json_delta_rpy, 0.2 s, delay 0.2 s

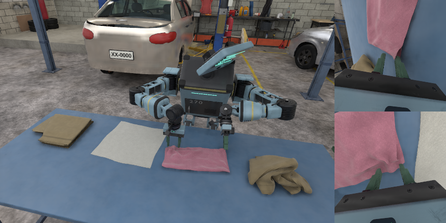R 553 -132 856, 0 1 -100, 1 -100 -1, 49. L 509 152 852, 68 9 -73, -73 3 -68, 27. Base. Camera 1420 2 1588, -84 -17 -51, -21 98 2

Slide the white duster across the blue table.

{"right": {"position": {"x": 1.7, "y": 0.2, "z": 12.6}, "grip": 0.48}, "left": {"position": {"x": -8.9, "y": 0.4, "z": 18.3}, "rotation": {"roll": -1.3, "pitch": 6.5, "yaw": 1.8}, "grip": 0.36}}
